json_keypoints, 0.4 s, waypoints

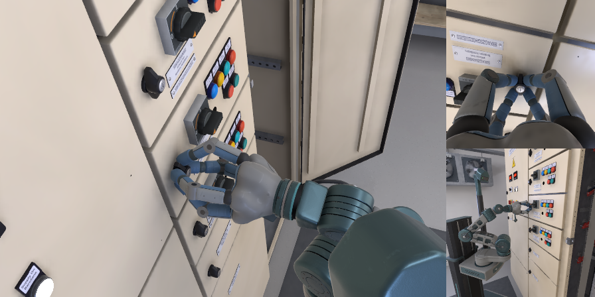R 369 244 1305, 71 70 0, -58 59 56, 19, tips 0 -20 155, 20 0 156, 0 18 155, -20 0 156. Camera -99 298 1933, 60 -16 -78, -40 -91 -12
{"arm": {"points": [283.8, 159.1, 1305.7, 380.5, 232.0, 1294.4, 357.6, 255.2, 1316.4], "thumb": [0.0, -20.2, 155.0], "index": [19.9, 0.0, 155.7], "middle": [0.0, 18.1, 155.5], "ring": [-19.6, 0.0, 155.8]}}

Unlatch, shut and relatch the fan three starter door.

{"arm": {"points": [289.0, 163.8, 1305.1, 379.1, 243.3, 1294.2, 369.0, 253.5, 1314.9], "thumb": [0.0, -3.7, 146.0], "index": [-8.6, 1.0, 138.1], "middle": [0.0, -9.0, 138.2], "ring": [8.9, 0.0, 138.1]}}
